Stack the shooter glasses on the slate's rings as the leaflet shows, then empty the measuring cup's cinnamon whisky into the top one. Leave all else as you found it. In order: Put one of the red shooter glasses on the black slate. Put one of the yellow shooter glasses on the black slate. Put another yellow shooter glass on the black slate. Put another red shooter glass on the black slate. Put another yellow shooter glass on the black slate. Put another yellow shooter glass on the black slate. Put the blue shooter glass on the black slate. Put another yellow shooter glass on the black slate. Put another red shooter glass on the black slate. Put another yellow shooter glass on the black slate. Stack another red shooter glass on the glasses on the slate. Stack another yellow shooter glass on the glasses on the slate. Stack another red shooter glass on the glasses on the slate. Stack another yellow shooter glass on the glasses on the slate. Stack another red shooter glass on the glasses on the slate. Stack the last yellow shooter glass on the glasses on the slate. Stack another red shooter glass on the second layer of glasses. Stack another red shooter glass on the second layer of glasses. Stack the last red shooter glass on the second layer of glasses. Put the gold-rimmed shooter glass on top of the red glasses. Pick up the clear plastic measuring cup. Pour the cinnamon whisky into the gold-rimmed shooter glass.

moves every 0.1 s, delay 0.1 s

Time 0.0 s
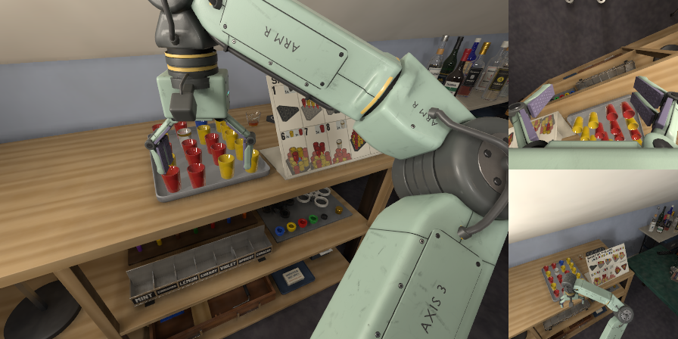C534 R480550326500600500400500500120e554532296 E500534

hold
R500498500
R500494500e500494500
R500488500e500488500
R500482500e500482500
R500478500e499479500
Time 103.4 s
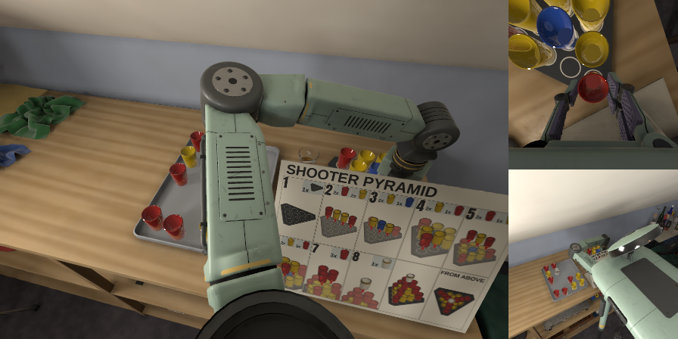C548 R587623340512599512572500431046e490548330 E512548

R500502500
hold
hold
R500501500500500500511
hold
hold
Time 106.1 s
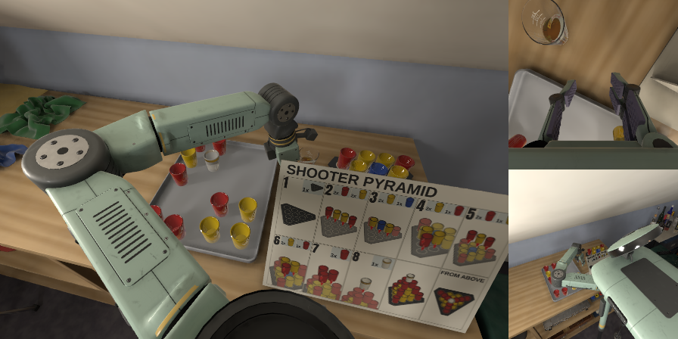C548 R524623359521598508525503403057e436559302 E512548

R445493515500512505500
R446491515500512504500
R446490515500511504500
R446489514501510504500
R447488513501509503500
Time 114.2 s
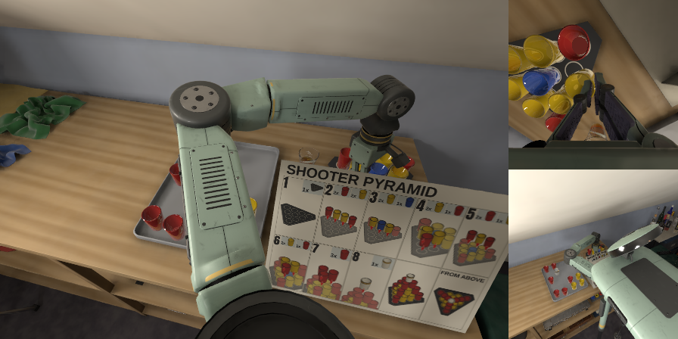C548 R571619349508600496419505442003e478555329 E512548

R515504505
R517506506
R513508505
R507508502
R502507500
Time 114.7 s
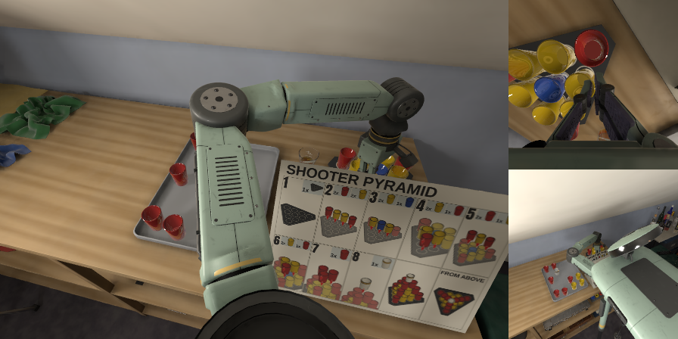C548 R578622351508600496419504441003e485556331 E512548

R500505500
R500503500
hold
hold
R500502500500500500510
R500502500500500500509
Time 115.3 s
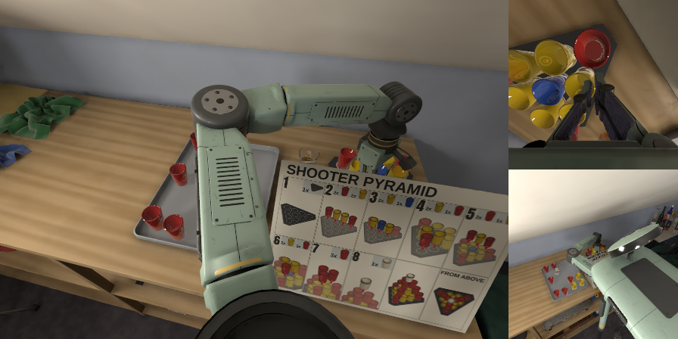C548 R578624351509600496419505441003e485557331 E512548

hold
hold
R500495500
R499486500
R496478500499499499500
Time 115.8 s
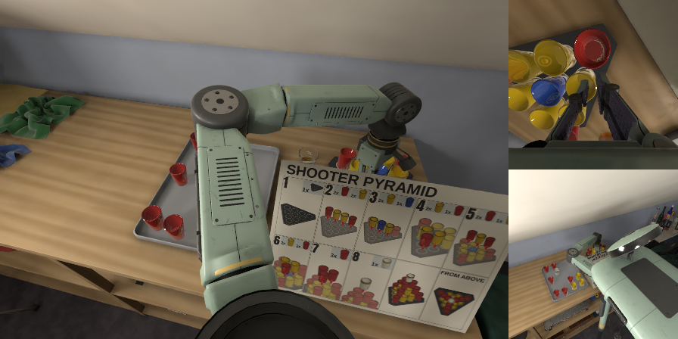C548 R578624351509600496419505441015e485557331 E512548

R491474500497498498500
R490479500497498499500
R494489500
hold
hold
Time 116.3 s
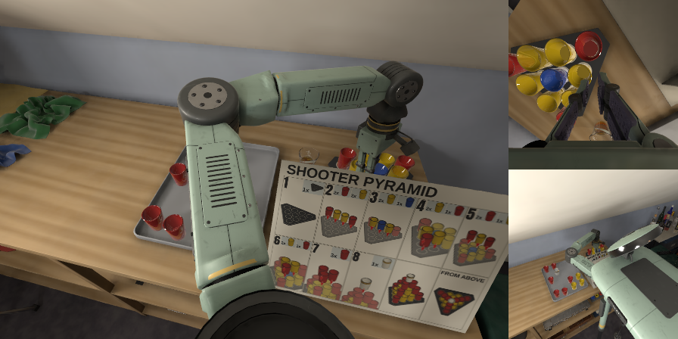C548 R575613351511599494421505440015e482553330 E512548

hold
hold
R482497497495497496540
R463495495490493493540
R449495495489492492540
R448498493491493493540
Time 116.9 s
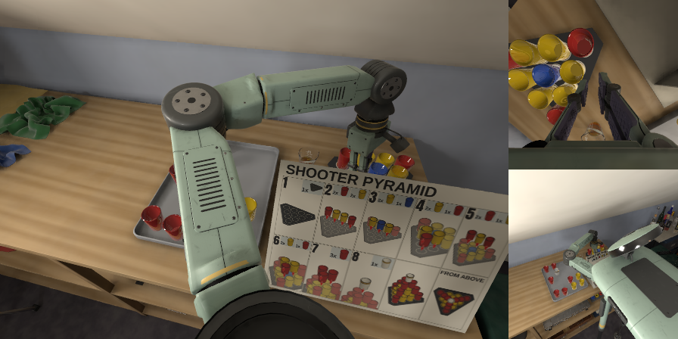C548 R568612350516598488424504436021e473556327 E512548

R448499493492493494500
R447499493491493494500
R446499493491493494500
R448499493492493493500e456512464
R448499493493492493500e460512462
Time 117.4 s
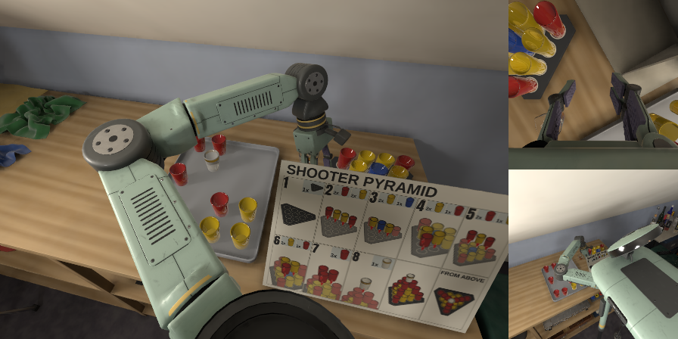C548 R540612346530592476433502426061e446564313 E512548

R447498493494492494500
R447498493494493494500
R448498493494494494500
R447500492494494494500
R449500493495494495500
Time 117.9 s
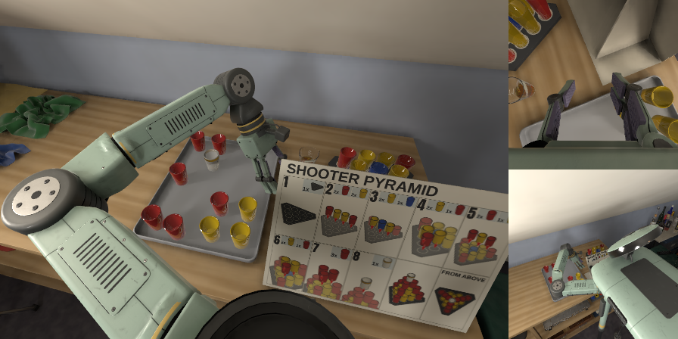C548 R516610343543586472443502418061e427571292 E512548

R448500493496495495500
R449501493497496496500
R454502494497497497500
R462502495497497498500e493502480
R469502496498498498500e495499485
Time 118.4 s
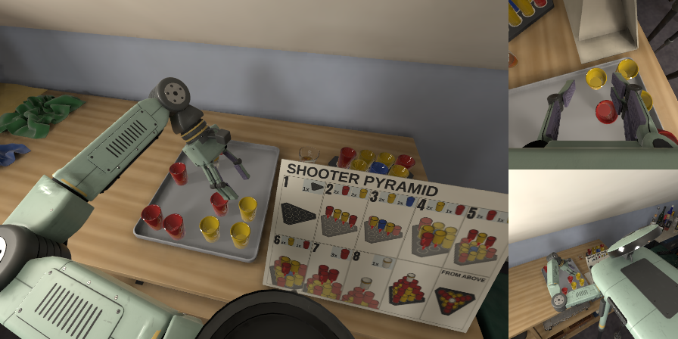C548 R486610339555578471452501412061e419577274 E512548

R476502497499499499500e497501490
R487502498e499502496
Re500499500
hold
R500500500500500500500
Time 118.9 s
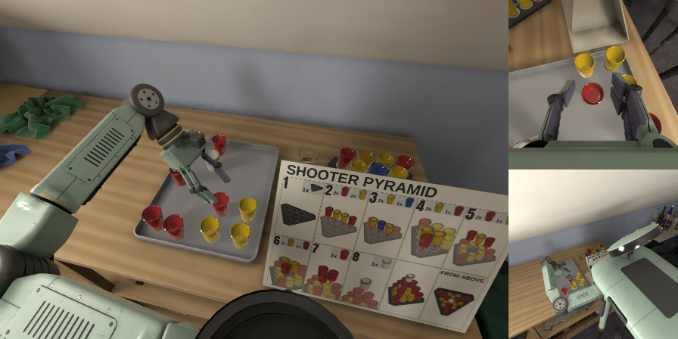C548 R476612337557577470454500411061e417578269 E512548

R500501501
R500509501
R501517501
R501522500
R500524500
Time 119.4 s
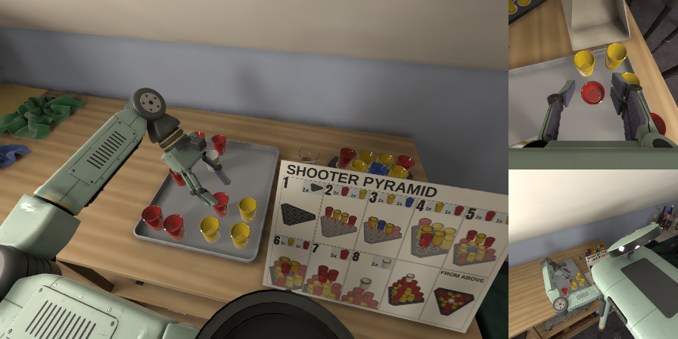C548 R476615337557577470454500411061e417580269 E512548

R500522500
R500517501
R500510500
hold
hold
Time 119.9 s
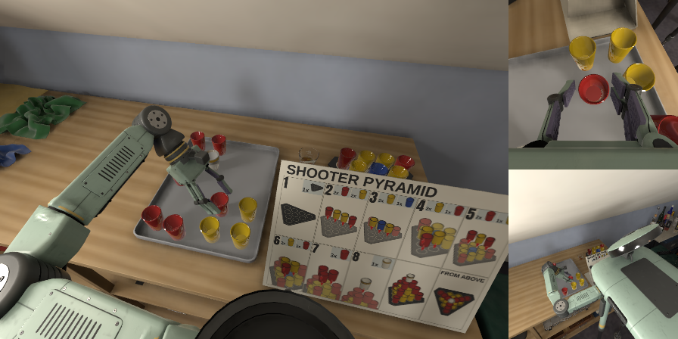C548 R476625338557576470454500411061e418585269 E512548

hold
R500500500500500500479
hold
hold
hold
hold
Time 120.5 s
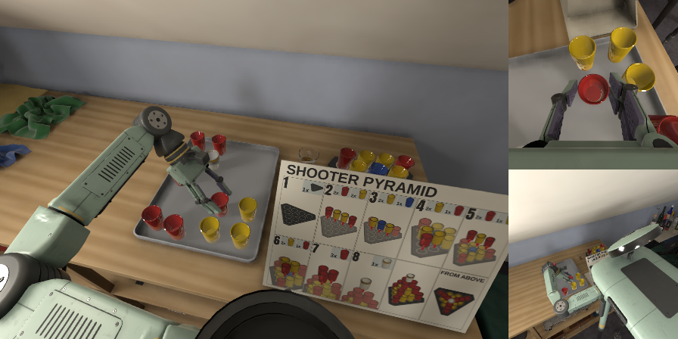C548 R476625337557577470454500411053e418585269 E512548

hold
hold
R500500500500500500492
R500495500
R500486500
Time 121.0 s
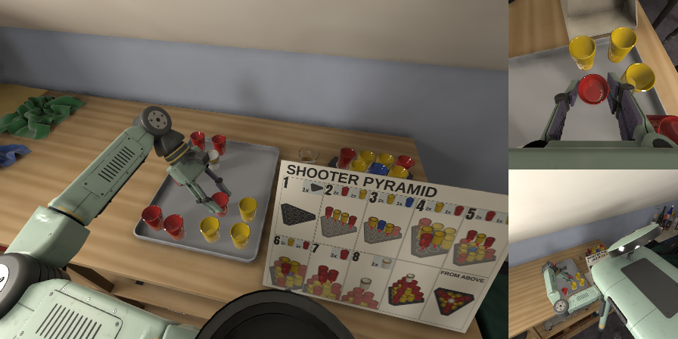C548 R476625337557577470454500411046e418585269 E512548

R500474501
R501464501
R507461503500496500500
R517466505500490500500
R529475509500486499500e500485502
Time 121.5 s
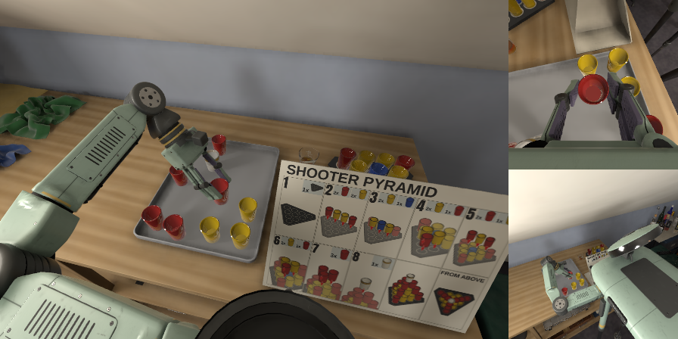C548 R478609338558577473458500409046e417578270 E512548

R541485514500484499500
R550492518500483499500
R554495519500484499500
R553495519500484499500
R554495518500483500500
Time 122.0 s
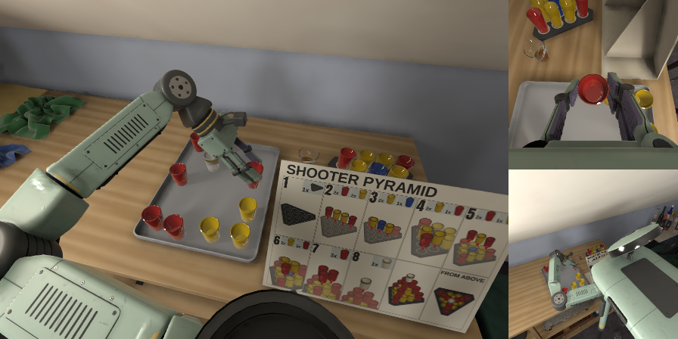C548 R502603346563577490484500401046e419573274 E512548

R553496518501483500500e510481521
R553496518501484499500
R554497518501484499500
R555497519501484499500
R553498518501485500500
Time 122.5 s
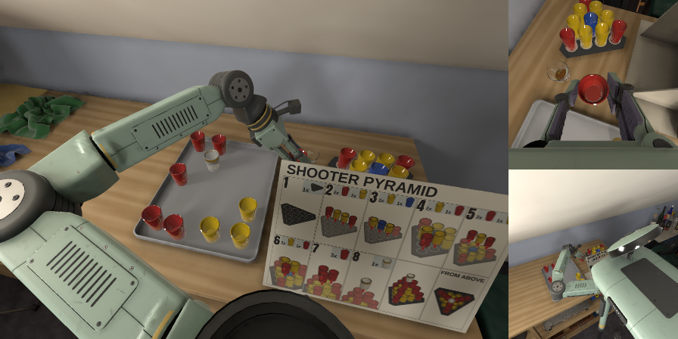C548 R530601356563577508514500401046e425563287 E512548

R553499518500486500500
R554500518500487499500
R552501518501488499500
R549502518501490500500
R545504517501492500500
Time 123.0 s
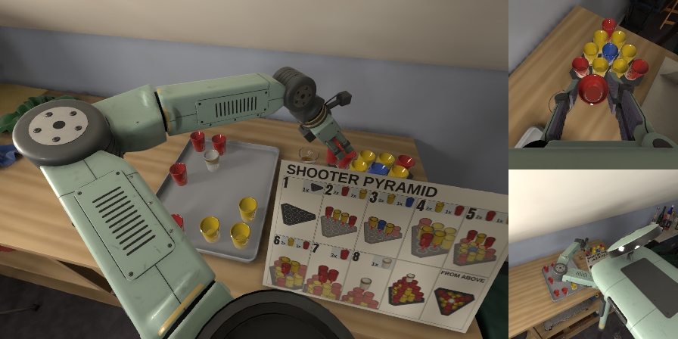C548 R555601364560577521534499406046e441548304 E512548

R537505514501494500500
R528505512501495500500e523504519
R518503508e514511514
R507502504
hold
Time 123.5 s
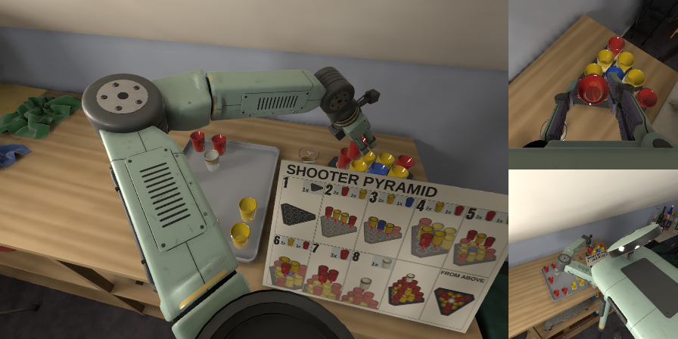C548 R573603371558577528544500410046e456545316 E512548

hold
hold
R506503504
R512505508
R516508509500499499500
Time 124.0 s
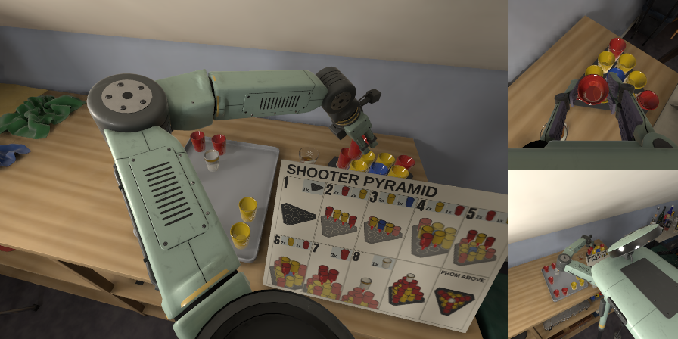C548 R575603372558577528543500410046e457546317 E512548

R514510509500499499500
R509509505
R503507502
R500506500
R500504500
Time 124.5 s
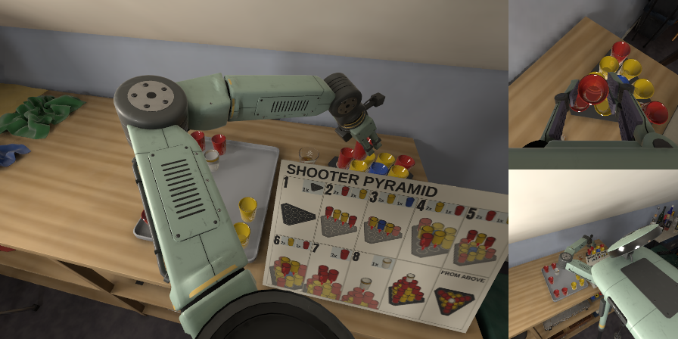C548 R580608375558576528544500410046e463548321 E512548

R500502500
hold
hold
R500501500500500500511
hold
hold
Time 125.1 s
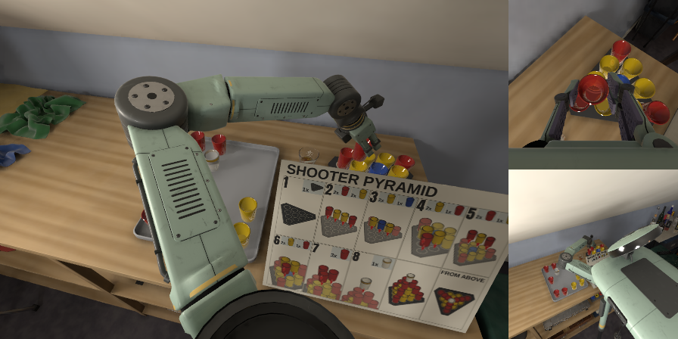C548 R580608375558576529544500410046e463549321 E512548

hold
R500500500
hold
R498496499
R496488498
R490481495500501500500
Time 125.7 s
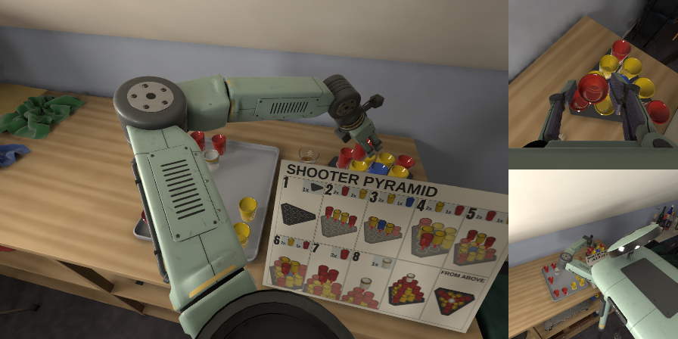C548 R579608375558576528544500410057e462549321 E512548

R484478493499503501500
R476483489499506502500
R466492483499510503500
R458500479499513504500
R455505477498513504500
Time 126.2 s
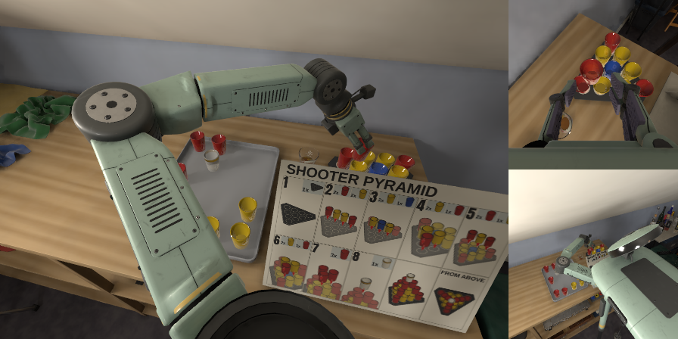C548 R567600369558578522535500406057e453548314 E512548

R454507477498512504500
R452509476499513503500
R454508476499513503500
R454508477499513504500
R453507476499514504500
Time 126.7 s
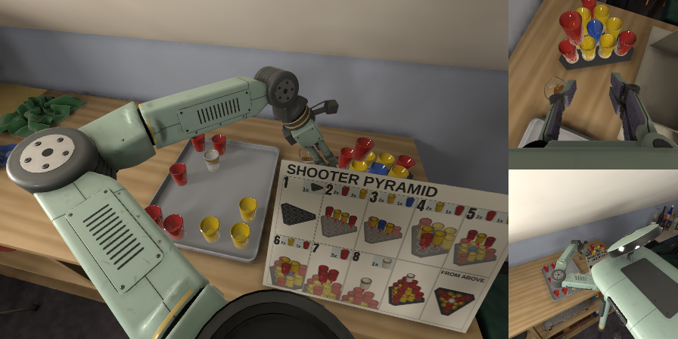C548 R542603357557582508513500401057e436557301 E512548

R453507476499513503500
R453507476499512503500
R453508476499512503500
R455508477499511503500
R455509477500509502500
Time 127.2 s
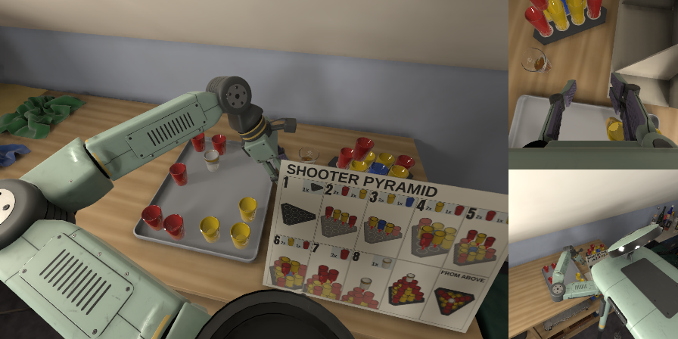C548 R518607344553585495490500400057e423564285 E512548

R458509479500507502500
R462509482499506502500
R469508485499505502500
R476508488
R484506492500502501500
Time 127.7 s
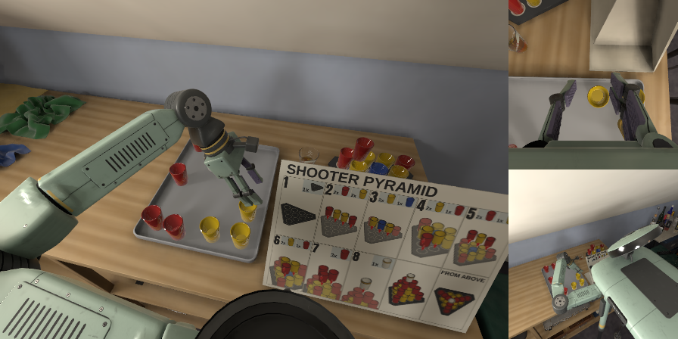C548 R500611335550586490480500402057e417569268 E512548

hold
R499501499
hold
hold
R499508500499500501504
R499516501
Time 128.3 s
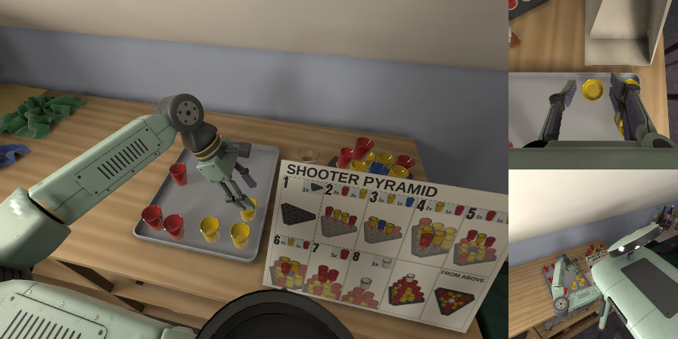C548 R496612333549586489479500402057e416570265 E512548

R500522501e499507500
R500524500
R500521499
R499515500
R499508500
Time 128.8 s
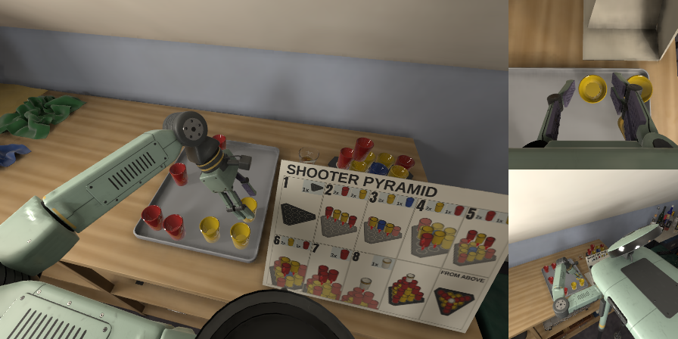C548 R495623333549587489478499402061e416575265 E512548

hold
hold
hold
R500500500500500500479
hold
hold
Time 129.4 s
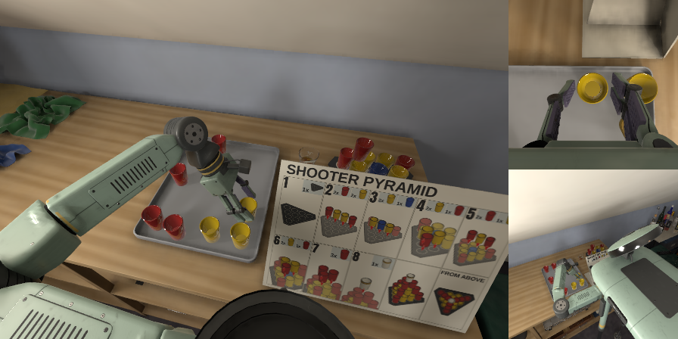C548 R495625333549587489479499402059e416576264 E512548

hold
hold
hold
hold
R500500500500500500492
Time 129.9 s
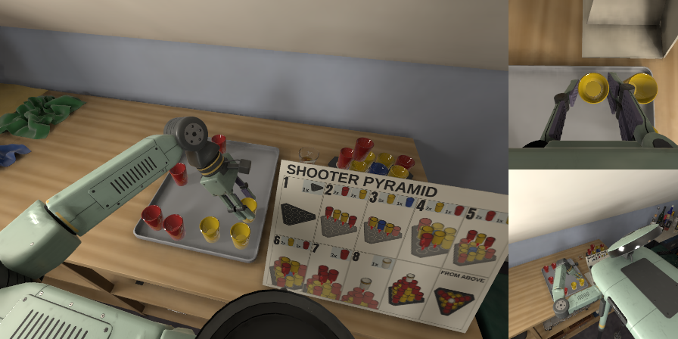C548 R495625333549587489479499402046e416576264 E512548

R500495501
R501486501
R502475501
R503466500
R513466504500498500500
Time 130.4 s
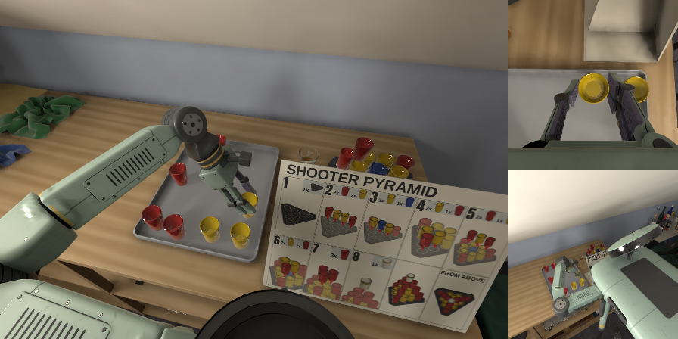C548 R496617333548587489479499402046e416573265 E512548

R530472509500494500500
R544481512500492500500
R551487514500493500500
R552492515500494499500
R554493516501494499500e522482540
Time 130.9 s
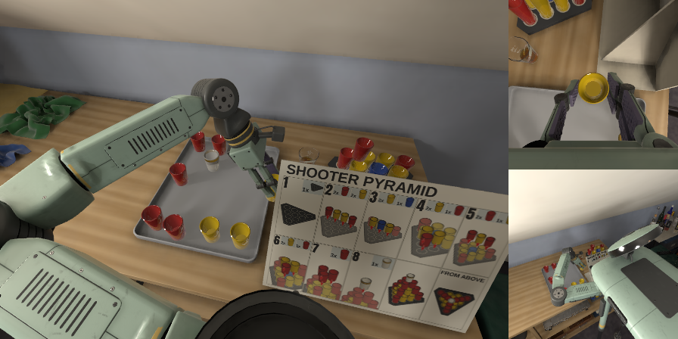C548 R512606338549587493488499401046e420563277 E512548

R554494517501493499500
R552494516501492500500
R552494516500491500500
R553494515500491499500
R553495515501491499500
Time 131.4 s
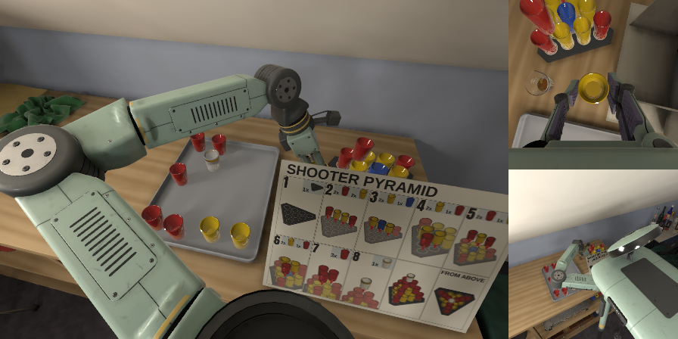C548 R543602347549587500502499400046e434553298 E512548

R553496515501491499500
R553497515501491500500
R552498515501492500500
R552498516501493500500
R553499517501493499500
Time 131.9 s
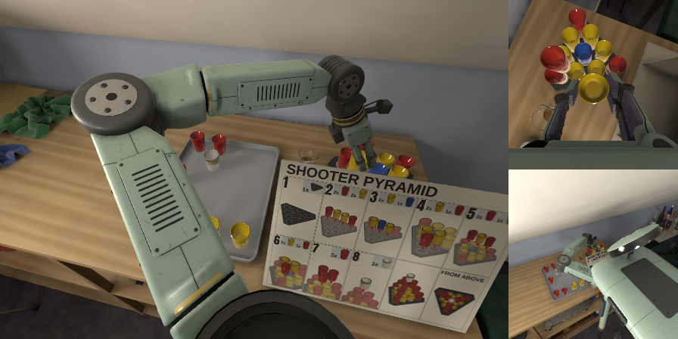C548 R568601354549587507515499401046e455544314 E512548

R550502517501493499500
R542504518501494500500
R534505517500496500500
R524506516501497500500
R515506512501497499500
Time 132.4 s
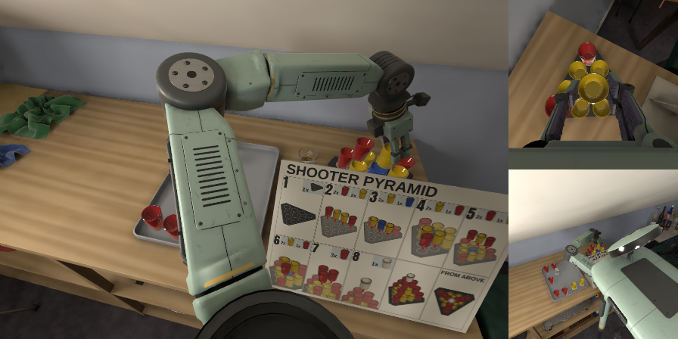C548 R593602363548587512526499403046e477542325 E512548

hold
hold
hold
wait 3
R500500501
hold
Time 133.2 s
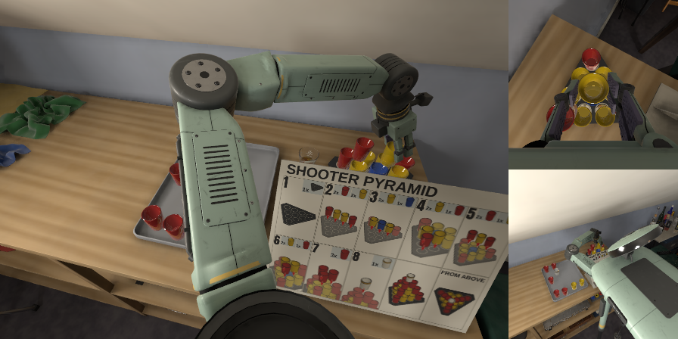C548 R596603365548587514528500404046e481543326 E512548

hold
hold
R498500507
R495501513
R494504517500501500500
R495505515
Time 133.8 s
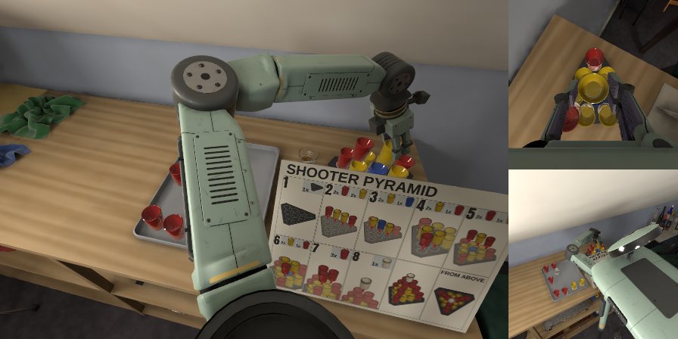C548 R595604368548587513528500404046e481544327 E512548

R497507509
R499507503
R500506500
R500504500
hold
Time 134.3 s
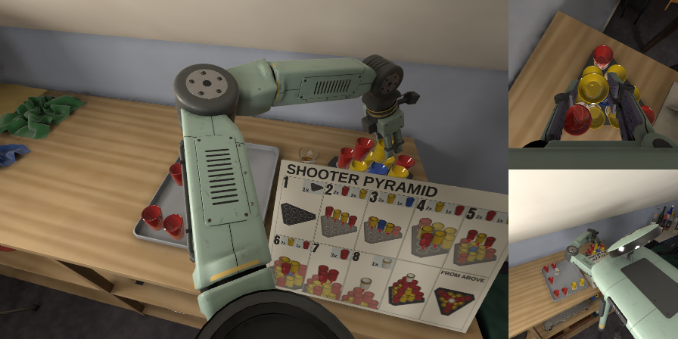C548 R593607372548587513527500404046e481547328 E512548

hold
hold
R500500500500500500510
hold
hold
hold
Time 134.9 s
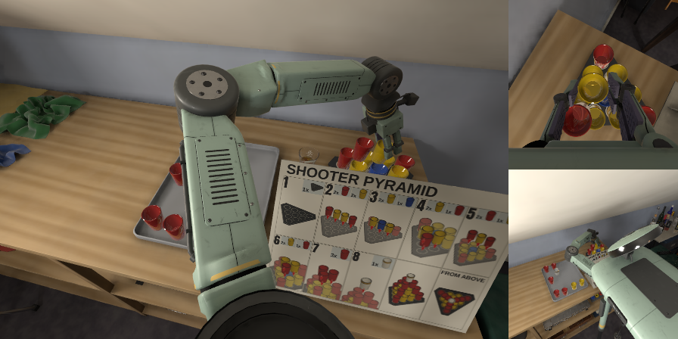C548 R593608372548587513527500404051e481548328 E512548

hold
hold
R499495499
R496486499
R488479498
R478477497501499499500
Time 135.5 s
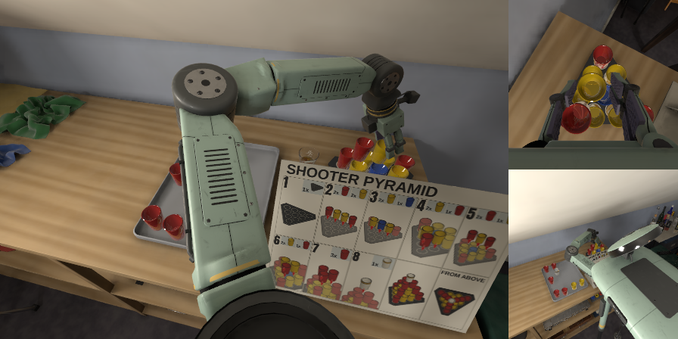C548 R593605372548587513527500404057e481547327 E512548

R466483498501499497500
R454493498501499496500
R447501498500499497500
R444504498500499497500
R445505498500500497500
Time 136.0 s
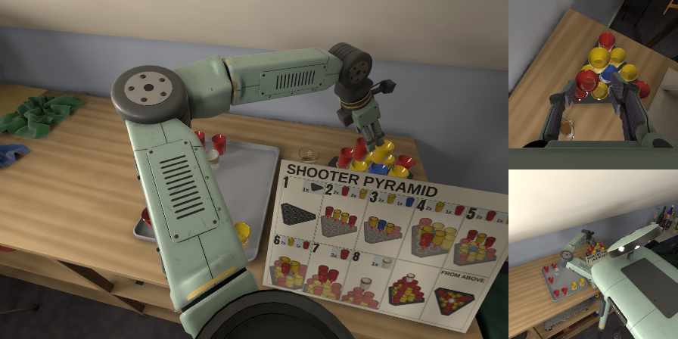C548 R573598371552584516529501404057e462545319 E512548

R445506498501500498500
R444506498500500498500
R445505498500500498500
R443505498
R444505497500500499500
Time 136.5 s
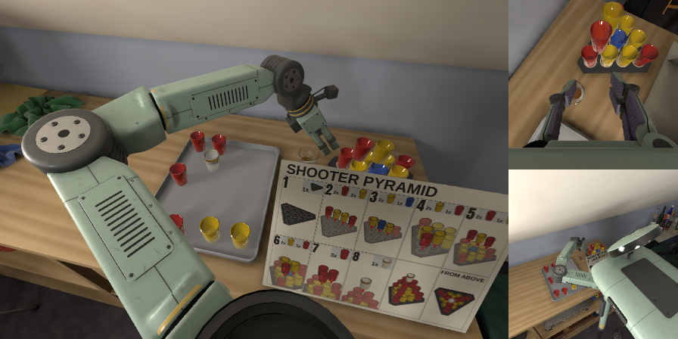C548 R544601370555581518530500404057e438553303 E512548

R444505498500500499500e472514466
R445505498500500499500e476514467
R444505498500500499500e479516468
R445505498500500499500e483516471
R443505499500500499500e485514471
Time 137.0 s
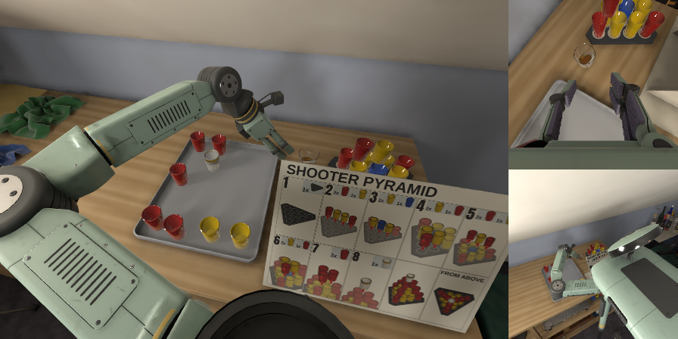C548 R515603368557580518530501405057e424562286 E512548

R445505498
R444505498500500499500
R444505498
R444505498500500499500
R444505498
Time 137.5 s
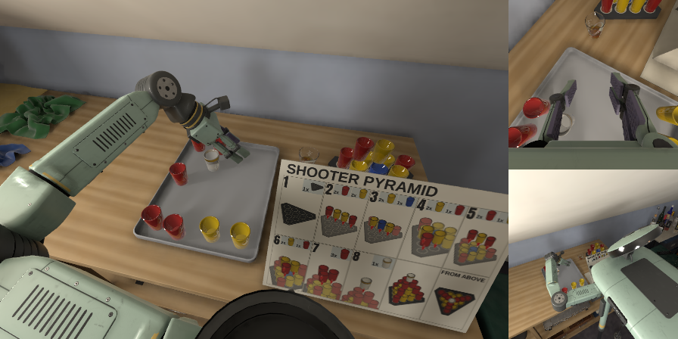C548 R485606367559578519530501405057e418569271 E512548

R445506498500500499500
R445507498
R448507498
R455507499500500500500
R461507499
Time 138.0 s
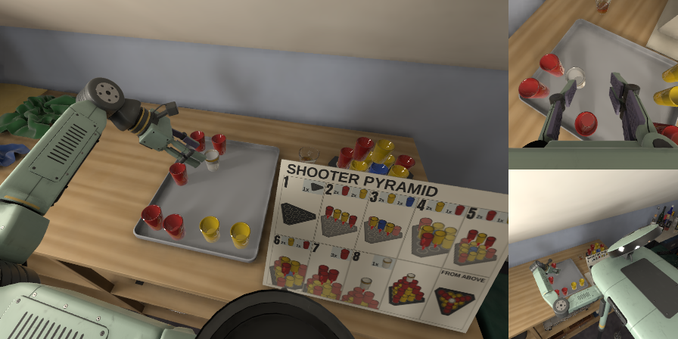C548 R456608366561577519530500404057e416574264 E512548

R470506499
R480503500
R492501500
hold
hold
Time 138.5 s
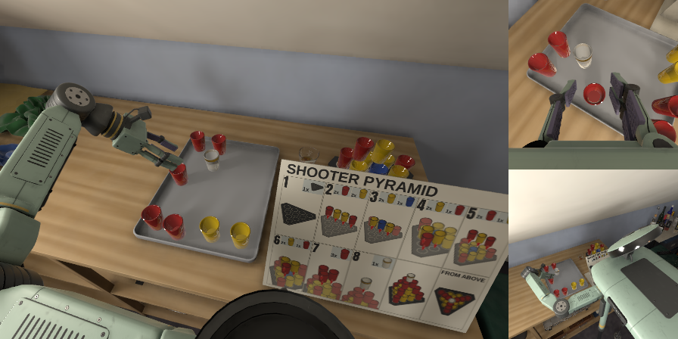C548 R442611365561577519530500405057e416576264 E512548

R500500501500500500500
hold
hold
R501509499500500500504
R501518498
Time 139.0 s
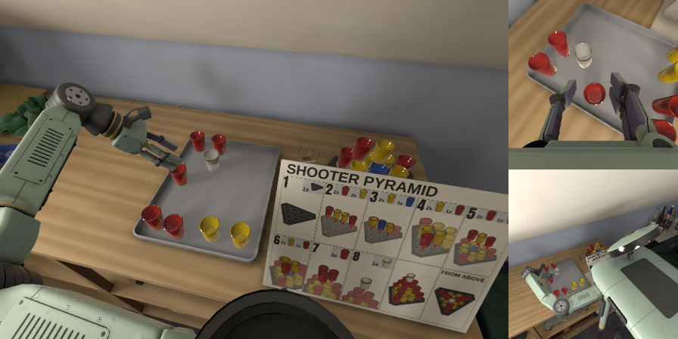C548 R442611365561577519530500405057e416576265 E512548

R501525499500499499500e500511496
R500526500e500509497
R499522499500500500500e500508500
R499518499e501511499
R500509500e501507499
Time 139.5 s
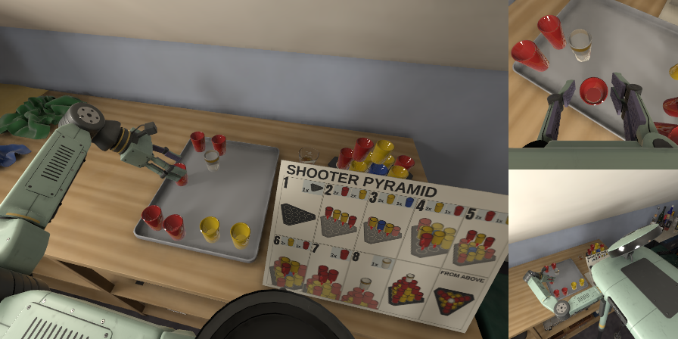C548 R442622365562576519530500405061e416581263 E512548

R500503500e500500500
hold
R500500500
hold
hold
hold
